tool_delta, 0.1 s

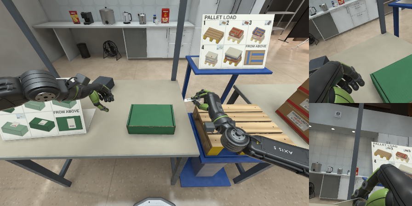R 186 348 402, -45 48 76, 27 -74 62, 0, tips 14 39 124, 24 47 124, 6 58 123, -10 43 56, -22 41 51. L -197 336 356, 36 93 5, -7 8 -99, 42, tips 15 -18 124, 21 -75 125, 4 -75 125, -13 -76 121, -27 -78 110. Base. Head 0 43. Camera 556, 0 68 73, 100 0 0

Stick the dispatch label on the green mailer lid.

R539481532502506506500t503507498i499498499m500498499r500500500l500500500 L515477525489498521499t500500500m500500500r500500500l500500500 B500500500 E500500
